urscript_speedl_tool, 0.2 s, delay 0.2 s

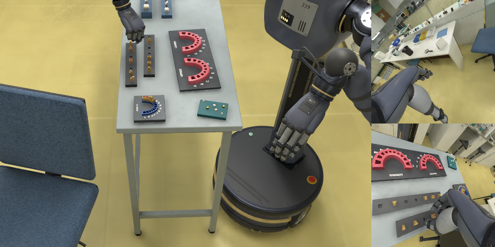R -168 1078 1387, -15 98 12, 75 20 -63, 11, tips 15 28 124, 15 65 126, 7 43 74, -10 40 66, -21 40 59. L 287 844 701, 0 100 0, 73 0 69, 96, tips 15 12 123, 21 -106 124, 4 -106 125, -13 -107 122, -28 -104 102. Base. Camera 1178, 2 75 66, 100 -3 0

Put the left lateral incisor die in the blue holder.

speedl(in_tool([0.066, -0.051, 0.081, -0.34, -0.07, -1.10]), a=5) # right
rq_move(225) # right
set_thumb([0.000, 0.000, 0.000]) # right
set_index([0.000, 0.000, 0.000]) # right
set_middle([0.000, 0.000, 0.000]) # right
set_ring([0.000, 0.000, 0.000]) # right
set_little([0.000, 0.000, 0.000]) # right
speedl(in_tool([0.000, 0.000, 0.000, 0.00, 0.00, 0.00]), a=5) # left
rq_move(0) # left
set_thumb([0.000, 0.000, 0.000]) # left
set_index([0.000, 0.000, 0.000]) # left
set_middle([0.000, 0.000, 0.000]) # left
set_ring([0.000, 0.000, 0.000]) # left
set_little([0.000, 0.000, 0.000]) # left
set_base([0.000, 0.000, 0.00])
